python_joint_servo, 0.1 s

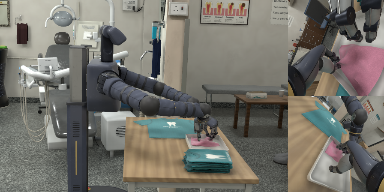R joints 77 55 -87 83 -53 58 103, 558 -218 85, 10 17 -98, 3 98 17, 78, tips 15 12 125, 21 103 125, 4 105 125, -12 106 122, -27 85 109. L joints 71 2 -84 63 41 -54 29, 662 -87 33, 18 14 -97, -78 62 -5, 1, tips 15 -33 125, 25 -49 125, 6 -49 127, -10 -43 56, -22 -42 51. Torso joints 555. Base. Camera 155 -2128 705, 5 98 -21, 100 -5 3
right.servo_j([1.335, 0.951, -1.511, 1.442, -0.918, 1.020, 1.789])
right.gripper.move(0.078)
right.move_thumb(0.015, 0.012, 0.125)
right.move_index(0.021, 0.103, 0.125)
right.move_middle(0.004, 0.105, 0.125)
right.move_ring(-0.012, 0.106, 0.122)
right.move_little(-0.027, 0.085, 0.109)
left.servo_j([1.242, 0.042, -1.470, 1.092, 0.721, -0.945, 0.498])
left.gripper.move(0.001)
left.move_thumb(0.015, -0.033, 0.125)
left.move_index(0.025, -0.049, 0.125)
left.move_middle(0.006, -0.049, 0.127)
left.move_ring(-0.010, -0.043, 0.056)
left.move_little(-0.022, -0.042, 0.051)
torso.move(0.555)
base.move(0.000, 0.000, 0.000)

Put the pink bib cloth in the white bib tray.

right.gripper.move(0.077)
right.move_index(0.021, 0.104, 0.124)
left.servo_j([1.245, 0.042, -1.468, 1.095, 0.723, -0.948, 0.497])
left.gripper.move(0.000)
left.move_thumb(0.019, -0.066, 0.110)
left.move_index(0.020, -0.036, 0.119)
left.move_middle(0.004, -0.035, 0.117)
left.move_ring(-0.010, -0.042, 0.057)
left.move_little(-0.021, -0.041, 0.052)
